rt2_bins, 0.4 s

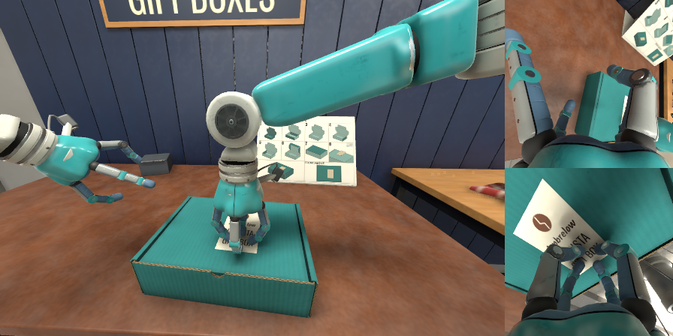R 410 22 94, 0 0 -100, -99 12 0, 21, tips 0 -16 122, 19 0 122, 0 18 122, -18 0 122. L 498 272 177, 66 -34 -67, 60 -29 74, 70, tips 0 42 123, 95 0 110, 0 -41 123, -94 0 110. Base. Head 0 22. Camera 169 0 332, 93 0 -37, 0 -100 0

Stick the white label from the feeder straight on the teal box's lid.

0 136 127 128 128 128 128 148 128 122 128 134 128 127 128 126 128 123 128 127 128 128 128 128 128 128 113 128 128 128 128 128 128 128 128 128 128 128 128 128 128 128 128 128
